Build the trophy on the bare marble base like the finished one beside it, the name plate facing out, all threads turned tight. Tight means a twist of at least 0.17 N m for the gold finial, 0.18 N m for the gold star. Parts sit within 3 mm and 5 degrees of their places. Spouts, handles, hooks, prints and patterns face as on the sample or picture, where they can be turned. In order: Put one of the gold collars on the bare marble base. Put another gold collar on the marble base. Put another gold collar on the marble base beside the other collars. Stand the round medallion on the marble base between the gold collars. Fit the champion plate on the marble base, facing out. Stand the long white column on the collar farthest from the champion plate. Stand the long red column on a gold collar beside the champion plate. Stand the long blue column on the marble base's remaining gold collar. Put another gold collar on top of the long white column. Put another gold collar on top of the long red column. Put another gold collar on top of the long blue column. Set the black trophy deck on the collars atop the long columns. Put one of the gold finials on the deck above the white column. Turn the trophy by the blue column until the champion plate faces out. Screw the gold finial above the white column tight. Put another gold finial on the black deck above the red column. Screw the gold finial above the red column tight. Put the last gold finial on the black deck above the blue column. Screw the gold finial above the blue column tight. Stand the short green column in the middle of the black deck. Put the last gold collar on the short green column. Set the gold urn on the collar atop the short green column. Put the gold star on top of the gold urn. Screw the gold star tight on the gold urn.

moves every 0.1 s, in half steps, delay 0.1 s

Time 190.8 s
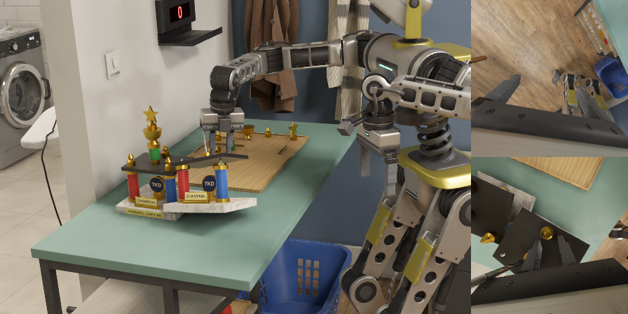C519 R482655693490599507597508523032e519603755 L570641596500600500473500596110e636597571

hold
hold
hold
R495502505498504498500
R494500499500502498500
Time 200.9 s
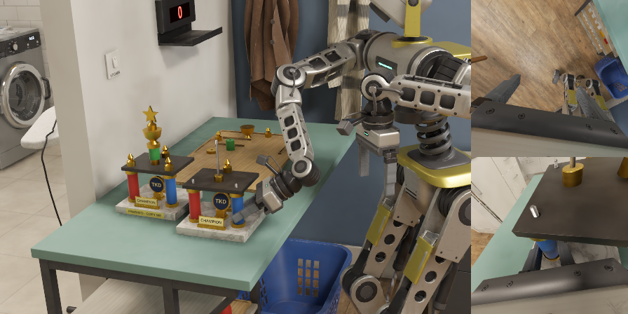C519 R491683655415553502502500600029e531611712 L569640596500600500473500596110e636596571

R552500466500488498500e509510488
R552500469500486500500e507516494
R551500474500486500500e505512497
R553500480500488498500
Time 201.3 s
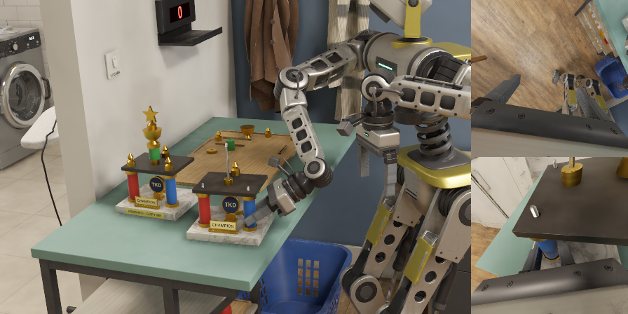C519 R499683649415553495495500600029e533613710 L570641596500600500473500596110e637596571

R556500485500488498500
R558500493500486498500
R555500500500488498500
R549500507500490498500
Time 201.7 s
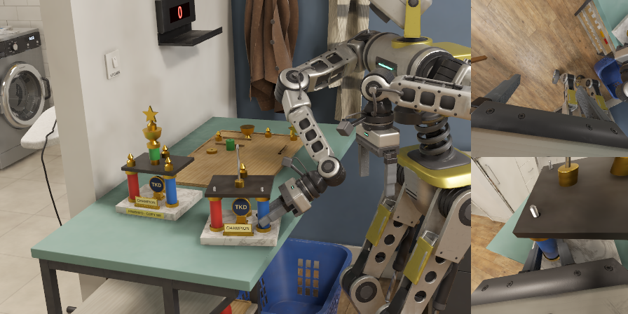C519 R508683647416553488486500599028e533613710 L569641596500600500473500596110e637596571

R543500511500490498500
R533500511
R525500509502496500500
hold
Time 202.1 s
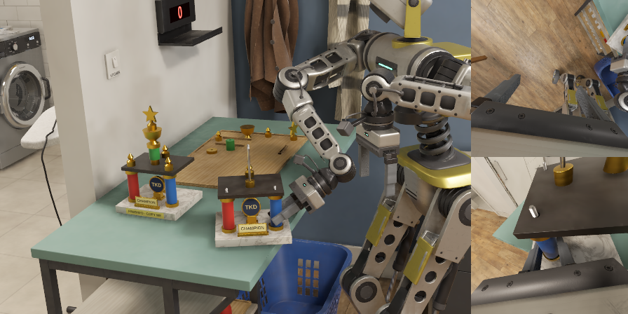C519 R515683649417553483480500598028e532613710 L570641596500600500473500596110e637596571

hold
R507500505500500498500
hold
hold
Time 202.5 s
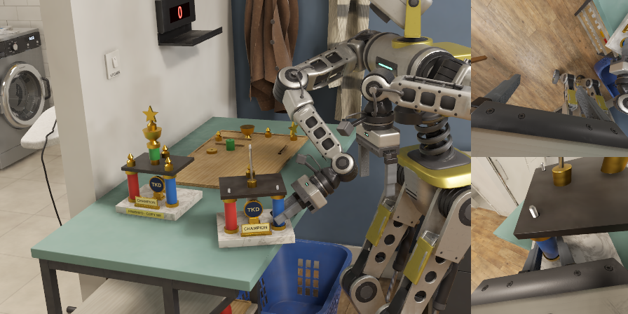C519 R516683649417553482479500598028e532612711 L570641596500600500473500596110e637596571

hold
hold
hold
hold
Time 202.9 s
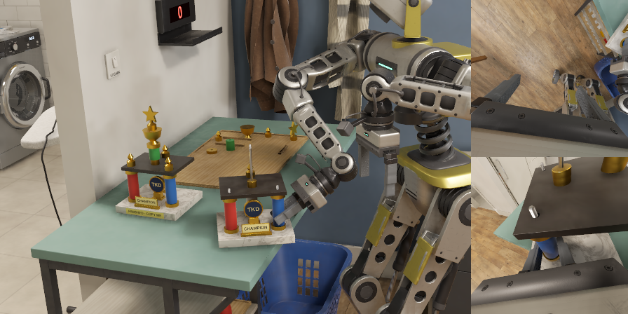C519 R516683649417553482479500598028e532612711 L570641596500600500473500596110e637596571

hold
R505500505
R492500508500504500500
R474500512500508500500
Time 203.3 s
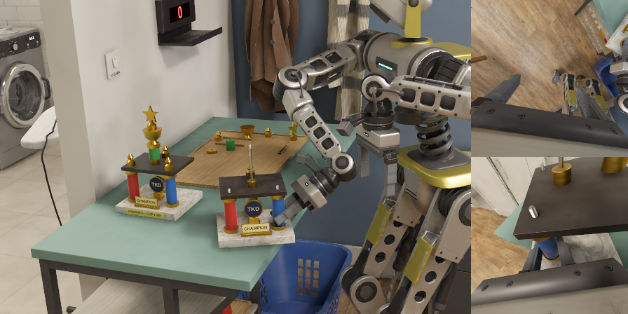C519 R516683649417553482479500598028e532612711 L570641596500600500473500596110e636596571

R459500526500512500500
R445500539500514500500
R450500548500516500500
R459500553500518500500e483492526
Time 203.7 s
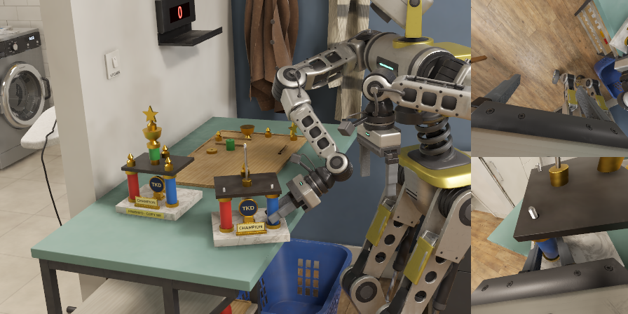C519 R511683652416553486484500599029e531612713 L570641596500600500473500596110e637596571

R466500559500520500500e485492524
R471500562500520500500
R477500563500520500500
R481500562500518500500
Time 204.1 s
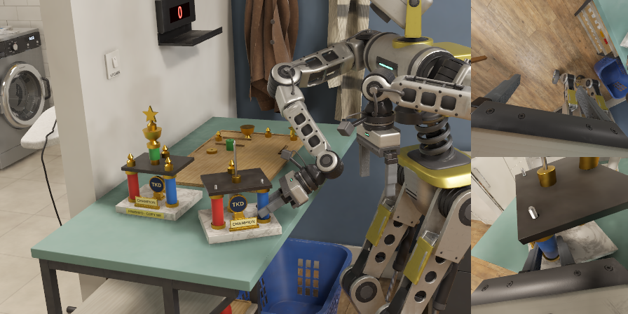C519 R506683663415553496495500600028e528611718 L570641596500600500473500596110e637596571

R487500558500516500500
R489500552500514500500
R491500539500510500500
R492500528500508500500
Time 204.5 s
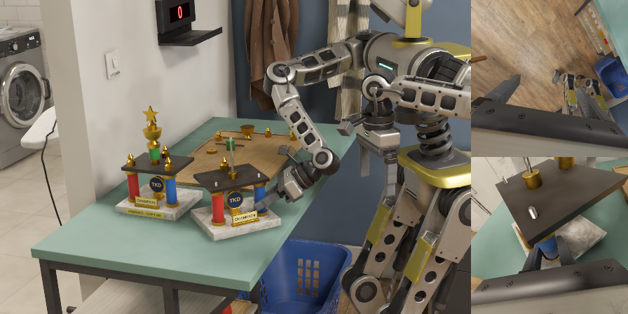C519 R505683673415553504505500600028e525611723 L570641596500600500473500596110e636596571

R492500520
hold
hold
R506500517
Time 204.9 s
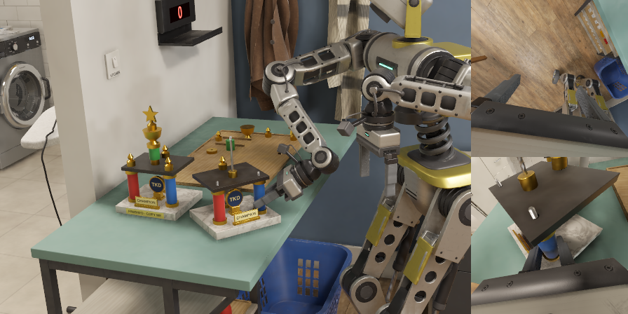C519 R504683675416553506507500600029e525611725 L570641596500600500473500596110e637596571

R520500524500504502500
R535500527500504500500
R542500529500504500500
R537500537500504500500
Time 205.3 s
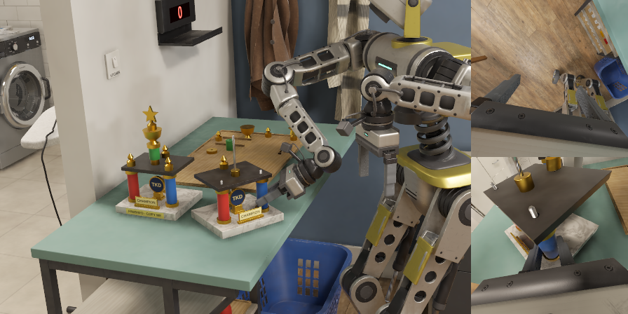C519 R507683679416553508509500600029e524612726 L569641596500600500473500596110e636596571

R525500546500504500500
R512500551500506500500e491492523
R500500553
R488500554500504500500
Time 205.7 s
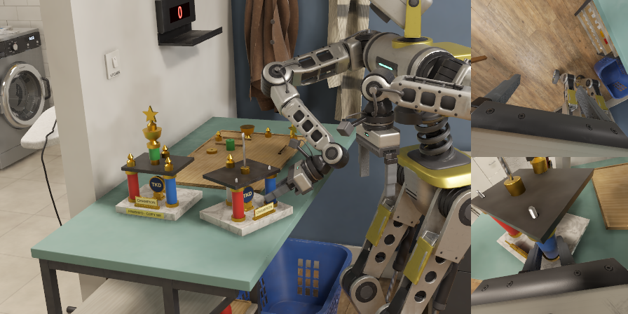C519 R512683687416553509511500599029e523612729 L570641596500600500473500596110e637596571

R483500551500504500500
R476500549500506500500
R471500546
R470500540
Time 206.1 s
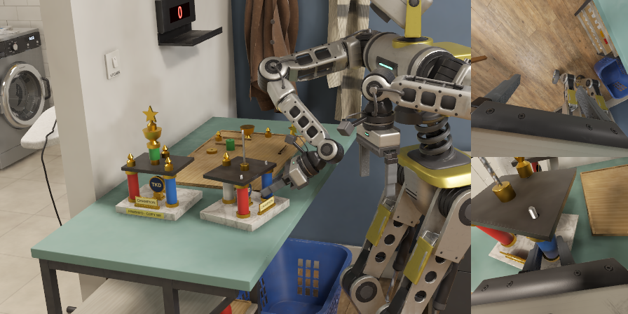C519 R510683696416553511513500599029e521610736 L570641596500600500473500596110e637596571

R471500533500504500500
R475500526
R480500519
R490500509
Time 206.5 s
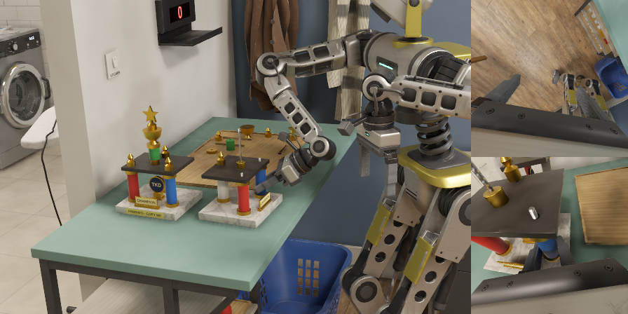C519 R506683703416553512515500599029e520608742 L570641596500600500473500596110e637596571

R496500501
hold
hold
R498500500500500502517
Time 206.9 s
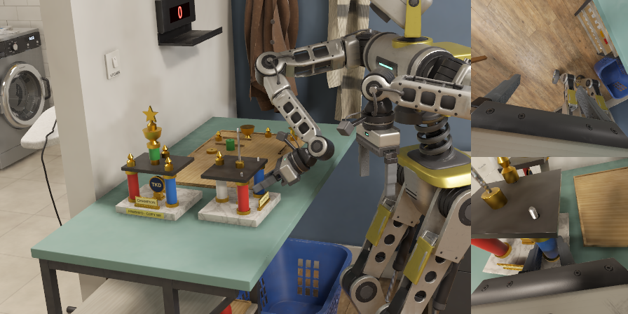C519 R505683703416553513515500599028e520608743 L570641596500600500473500596110e636596571

hold
R498500500500500500500
hold
R510492498
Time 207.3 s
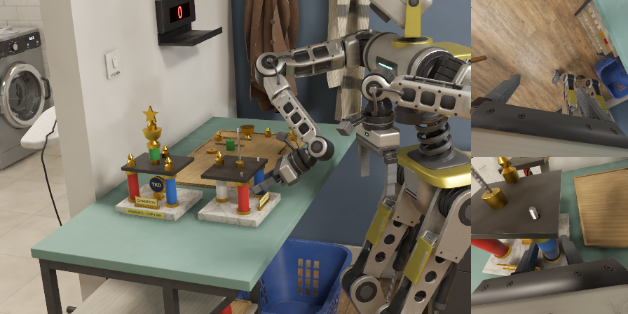C519 R505683703416553513515500599045e520608743 L570641596500600500473500596110e637596571

R530478495
R544464496500498498500
R551456499499496494500e499476494
R546454504499492486500
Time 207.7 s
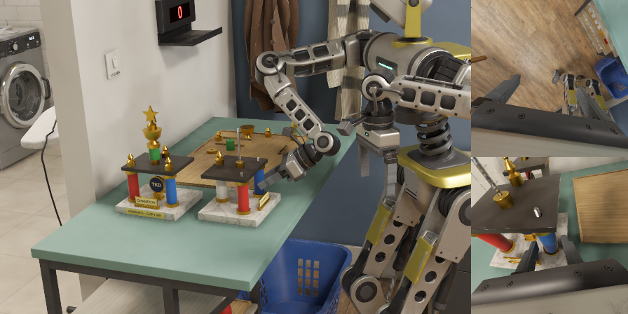C519 R510678703417554512515500599045e520607742 L570641596500600500473500596110e637596571

R535454508499486478500
R522456515500480471500
R514458515499478467500
R505458511501480467500
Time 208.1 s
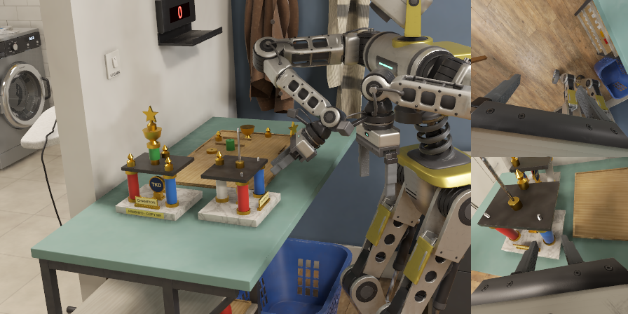C519 R518668704425566504505500600045e519596750 L570641596500600500473500596110e637596571

R494458510501480469500
R483460508503480469500
R473460508505480468500
R462460505505480468500
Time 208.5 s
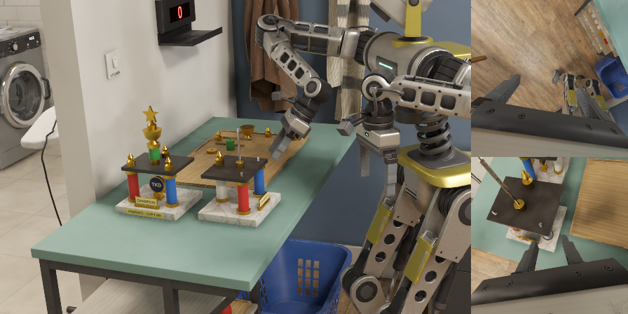C519 R517659707443582494489499599045e522584770 L570641596500600500473500596110e637596571

R455460502505478468500
R451462501507478470500e521474528
R447464500509478469500
R441468493509478469486
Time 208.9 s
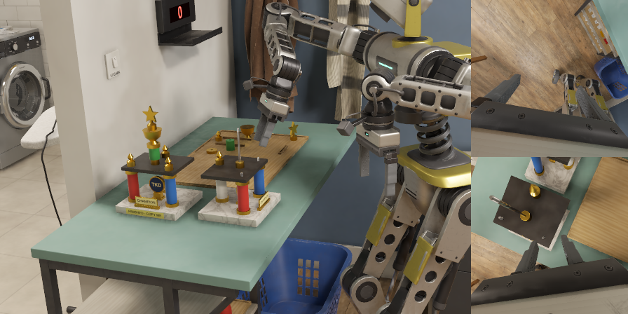C519 R508651707465593491474500596045e528577781 L570641596500600500473500596110e637596571

R435474486512476471500
R433482478512476473500
R428488471511476477500
R434500470510480481500
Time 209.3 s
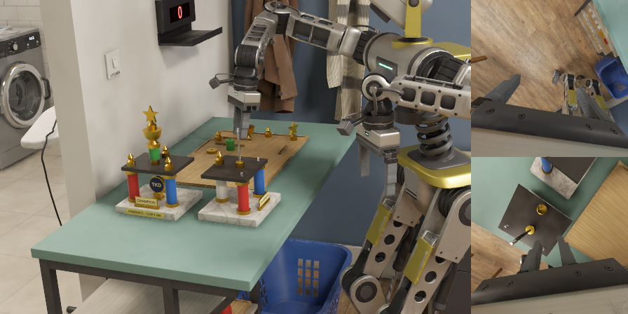C519 R494645705488599495458500591031e525577774 L570641596500600500473500596110e636596571

R449516473508484488500
R464524479505488493500
R478524486503492497500
R488518492
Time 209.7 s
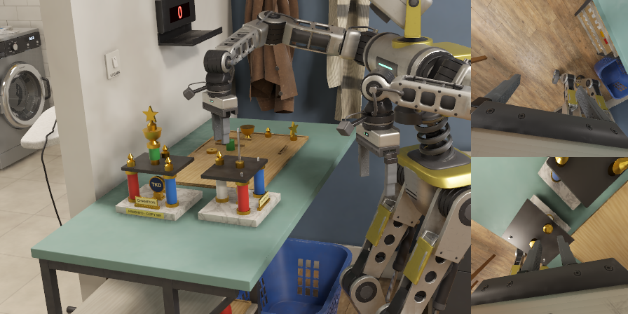C519 R483647699500600499447500585031e521582760 L570641596500600500473500596110e636596571

hold
hold
hold
hold
